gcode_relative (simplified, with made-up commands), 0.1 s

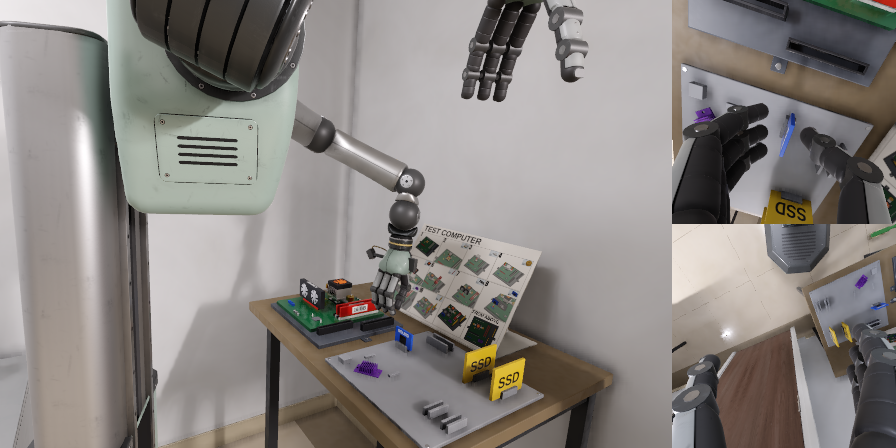R 385 -143 574, 0 0 -100, 0 100 0, 126, tips 0 -75 145, 23 74 147, 0 74 147, -23 74 147. L 446 358 105, -8 -4 -100, 84 54 -9, 32, tips 0 26 145, 23 -24 147, 0 -24 147, -23 -24 147. Base. Camera 91 -561 482, 21 96 -18, 98 -20 5

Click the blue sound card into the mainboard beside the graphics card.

T1 G91 G1 X0.0 Y-0.3 Z0.0
T2 G91 G1 X5.6 Y-8.1 Z-2.4 A-0.3 B0.4 C-2.5 S32.2
